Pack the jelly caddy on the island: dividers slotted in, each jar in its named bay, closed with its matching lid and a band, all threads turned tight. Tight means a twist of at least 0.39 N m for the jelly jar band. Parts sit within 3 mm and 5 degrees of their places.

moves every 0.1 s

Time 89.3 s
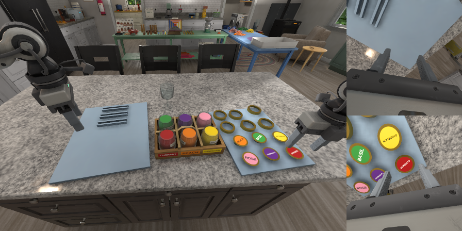C542 R605593313500600500599500484065e626529244 L428572322500600500552500415062e378526271 E509542

L500500500500500500500
R500501500
R501504501
R502509501
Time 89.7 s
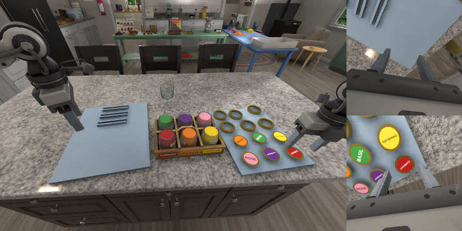C542 R605594313500600500599500484065e626530244 L428572321500600500552500415062e378526271 E509542

R501515501
R501518501
R501516500
R500512500
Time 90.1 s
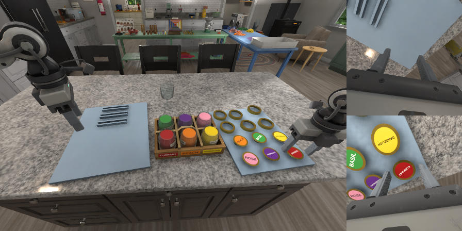C542 R606601313500600500599500484065e625531245 L428572321500600500552500415062e378526271 E509542

hold
R500502500
hold
R500500500500500500482
hold
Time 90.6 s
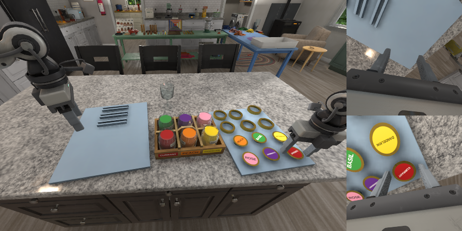C542 R606602313500600500599500484053e625532245 L428572321500600500552500415062e378526271 E509542

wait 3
R500500500500500500494
hold
hold
R499493500
R497486500
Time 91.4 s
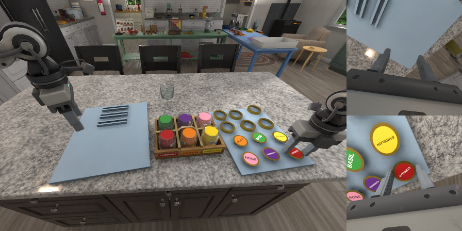C542 R605601313500600500599500484052e625532245 L428572321500600500552500415062e378526271 E509542

R486484501
R474485502
R461486503
R453486504
